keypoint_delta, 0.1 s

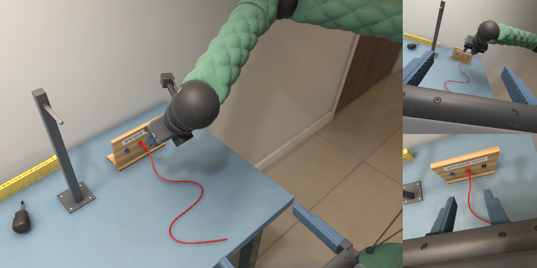R -95 562 609, -41 79 46, 75 0 66, 45. L 83 406 244, -54 7 84, 82 -17 55, 110. Camera 708, 0 67 74, 100 0 0

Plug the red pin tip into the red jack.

done
